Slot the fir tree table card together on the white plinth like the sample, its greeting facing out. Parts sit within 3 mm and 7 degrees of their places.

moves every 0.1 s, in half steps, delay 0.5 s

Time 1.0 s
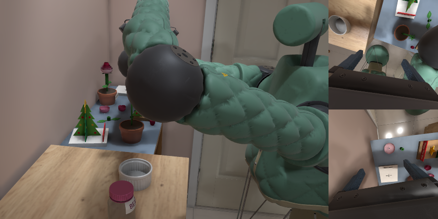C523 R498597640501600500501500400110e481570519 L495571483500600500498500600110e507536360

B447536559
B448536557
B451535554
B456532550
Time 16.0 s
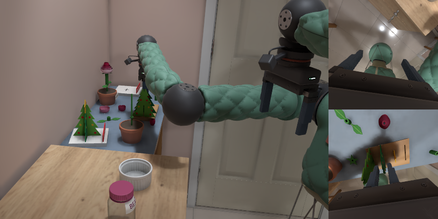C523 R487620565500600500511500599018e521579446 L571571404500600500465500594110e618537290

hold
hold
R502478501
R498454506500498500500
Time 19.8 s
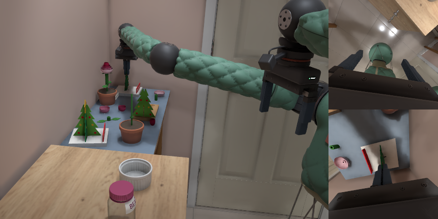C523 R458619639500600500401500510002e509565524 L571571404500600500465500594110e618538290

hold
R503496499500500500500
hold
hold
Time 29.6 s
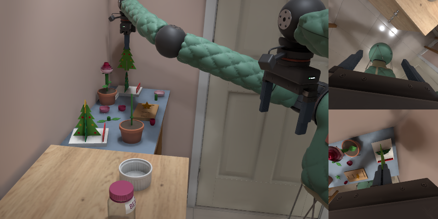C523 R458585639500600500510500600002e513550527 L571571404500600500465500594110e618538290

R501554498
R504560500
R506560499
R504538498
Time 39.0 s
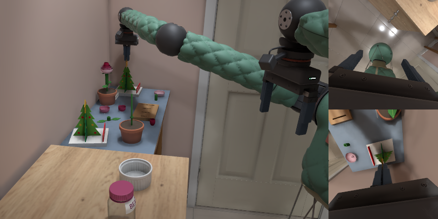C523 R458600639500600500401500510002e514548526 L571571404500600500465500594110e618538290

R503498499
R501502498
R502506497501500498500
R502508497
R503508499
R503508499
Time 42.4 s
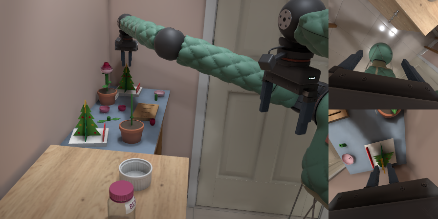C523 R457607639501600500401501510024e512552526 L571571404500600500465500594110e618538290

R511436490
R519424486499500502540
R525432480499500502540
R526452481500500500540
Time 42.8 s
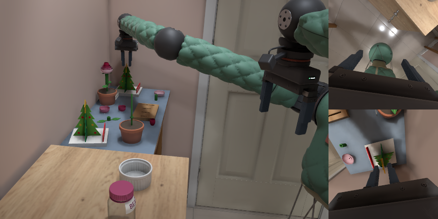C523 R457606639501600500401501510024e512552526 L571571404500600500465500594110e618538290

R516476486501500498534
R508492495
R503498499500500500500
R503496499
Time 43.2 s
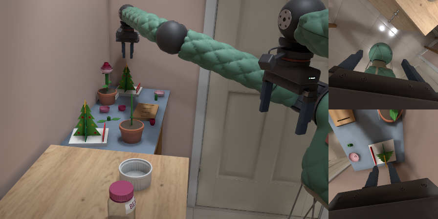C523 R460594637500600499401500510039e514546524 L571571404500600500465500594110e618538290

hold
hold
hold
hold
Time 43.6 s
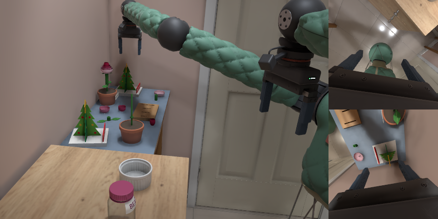C523 R462590635501600500401501510084e515543521 L571571404500600500465500594110e618538290

hold
hold
hold
R504494498
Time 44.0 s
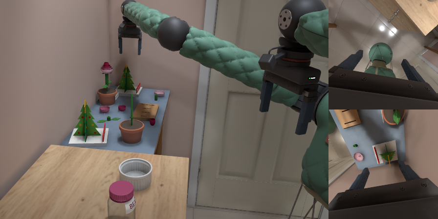C523 R462590635500600500401500510084e515543521 L571571404500600500465500594110e618538290

hold
R504494498
hold
hold
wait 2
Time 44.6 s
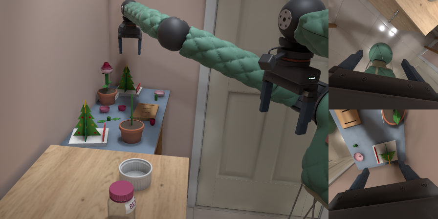C523 R462590635501600500401501510084e515543521 L571571404500600500465500594110e618538290

hold
hold
hold
hold
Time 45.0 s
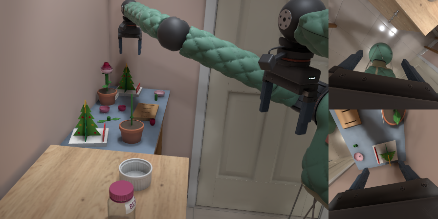C523 R462590635501600500401501510084e515542521 L571571404500600500465500594110e618538290

hold
hold
hold
hold
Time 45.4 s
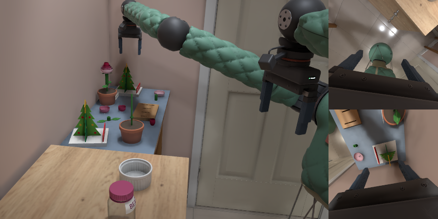C523 R462590635501600500401501510084e515542521 L571571404500600500465500594110e618538290

done
